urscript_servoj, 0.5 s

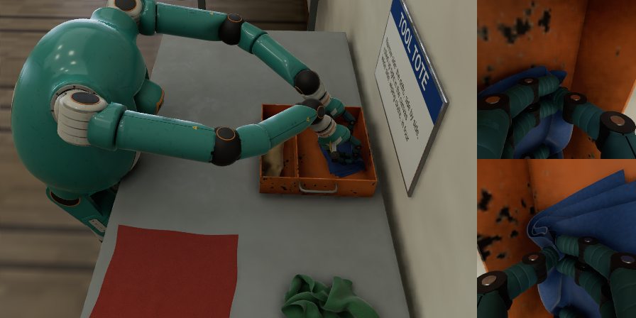R joints 94 26 -72 52 53 -54 -123, 749 -40 28, 61 7 -79, -79 4 -61, 0, tips 0 -6 145, 12 8 145, -12 6 147. L joints 95 29 -77 56 -125 52 61, 748 56 31, 62 -7 -78, 79 6 61, 0, tips 0 4 146, 12 -6 147, -12 -5 147. Torso joints 439. Base. Camera 445 -1039 1022, -3 70 -71, 100 3 0
servoj([1.6402, 0.4518, -1.2560, 0.9092, 0.9258, -0.9482, -2.1404]) # right
rq_move(255) # right
set_thumb([0.000, -0.006, 0.145]) # right
set_index([0.012, 0.008, 0.145]) # right
set_middle([-0.012, 0.006, 0.147]) # right
servoj([1.6620, 0.5134, -1.3399, 0.9726, -2.1779, 0.9163, 1.0693]) # left
rq_move(255) # left
set_thumb([0.000, 0.004, 0.146]) # left
set_index([0.012, -0.006, 0.147]) # left
set_middle([-0.012, -0.005, 0.147]) # left
set_torso([0.439])
set_base([0.000, 0.000, 0.0000])

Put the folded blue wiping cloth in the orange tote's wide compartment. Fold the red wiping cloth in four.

servoj([1.6390, 0.4554, -1.2537, 0.9163, 0.9344, -0.9575, -2.1446]) # right
set_thumb([0.000, 0.022, 0.126]) # right
set_index([0.012, -0.011, 0.135]) # right
set_middle([-0.012, -0.019, 0.133]) # right
servoj([1.6597, 0.5193, -1.3384, 0.9849, -2.1710, 0.9250, 1.0704]) # left
rq_move(254) # left
set_thumb([0.000, -0.028, 0.124]) # left
set_index([0.012, 0.020, 0.133]) # left
set_middle([-0.012, 0.020, 0.133]) # left
